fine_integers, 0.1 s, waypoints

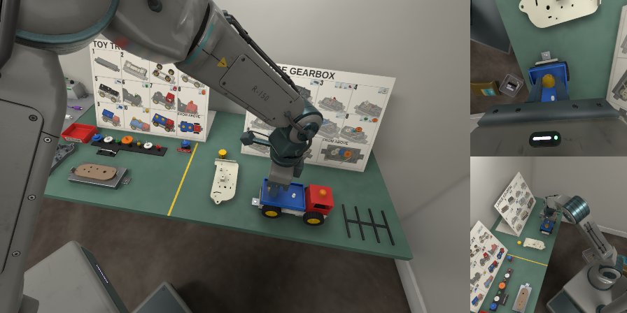R 572 -15 92, 0 0 -100, 89 46 0, 24. Camera 266 -128 550, 51 42 -75, 67 -74 5
57156,-1513,9231,-16326,-26839,57,2412

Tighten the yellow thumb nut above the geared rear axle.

57187,-1478,9243,-19514,-24610,64,1768
